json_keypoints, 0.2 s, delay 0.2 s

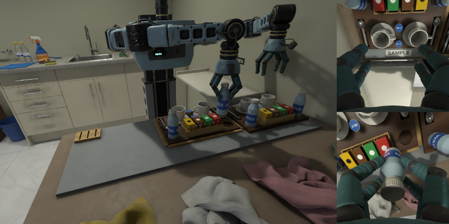R 468 115 178, 0 0 -100, 33 94 0, 22, tips 19 -19 130, 19 19 130, -19 18 130, -19 -19 130. L 390 398 222, 0 0 -100, -5 -100 0, 79, tips 19 48 131, 19 -47 132, -19 -48 131, -19 48 131. Base. Camera 984 -259 420, -86 25 -45, 30 95 -4
{"right": {"points": [467.8, 115.6, 298.0, 460.8, 95.3, 178.1, 474.5, 134.8, 177.9], "thumb": [19.1, -19.2, 130.5], "index": [18.6, 18.8, 130.3], "middle": [-18.6, 18.4, 130.1], "ring": [-18.6, -18.8, 130.3]}, "left": {"points": [389.3, 397.8, 341.6, 387.2, 348.5, 221.5, 391.9, 447.8, 221.8], "thumb": [18.6, 48.2, 131.2], "index": [18.6, -47.4, 131.6], "middle": [-18.6, -48.1, 131.3], "ring": [-18.6, 47.7, 131.2]}, "base": [0.0, 0.0, 0.000]}

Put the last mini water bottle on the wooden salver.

{"right": {"points": [451.3, 164.4, 250.7, 451.9, 151.1, 130.6, 452.9, 177.9, 130.7], "thumb": [19.0, -14.9, 129.4], "index": [18.6, 11.1, 128.1], "middle": [-18.6, 10.8, 128.2], "ring": [-18.6, -10.3, 127.3]}, "left": {"points": [389.5, 397.8, 342.2, 387.5, 348.5, 222.0, 392.1, 447.8, 222.3], "thumb": [18.6, 48.2, 131.8], "index": [18.6, -46.9, 131.4], "middle": [-18.6, -48.4, 131.3], "ring": [-18.6, 48.4, 131.2]}, "base": [0.0, 0.1, 0.000]}
